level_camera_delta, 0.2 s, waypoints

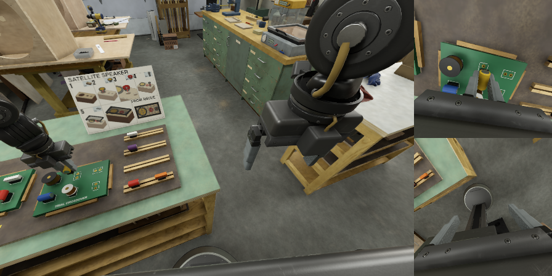R 136 242 160, 0 100 0, 100 0 8, 110. L -513 501 293, 0 100 0, 94 0 34, 20. Base. Camera 585, 0 75 67, 100 0 0

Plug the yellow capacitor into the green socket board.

R500500500 L500510498500501499480 B500500500
